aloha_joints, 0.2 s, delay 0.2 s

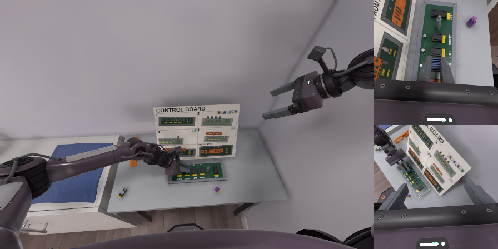R joints 152 -1 130 116 74 24 -57, 466 -299 430, 39 52 -76, 83 -56 4, 110. L joints 54 36 -92 90 -35 2 -139, 425 -22 61, 1 -67 -74, -100 -1 0, 15. Torso joints 840. Base. Camera 133 -5 746, 64 -4 -77, -6 -100 0
[0.944, 0.628, -1.607, 1.575, -0.604, 0.031, -2.421, 0.13, 2.657, -0.025, 2.272, 2.022, 1.292, 0.425, -0.988, 1.00, 0.840, 0.000, 0.000, 0.000]

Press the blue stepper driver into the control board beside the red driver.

[0.948, 0.607, -1.619, 1.551, -0.616, 0.019, -2.426, 0.00, 2.657, -0.025, 2.272, 2.021, 1.292, 0.425, -0.988, 1.00, 0.840, 0.000, 0.000, 0.000]
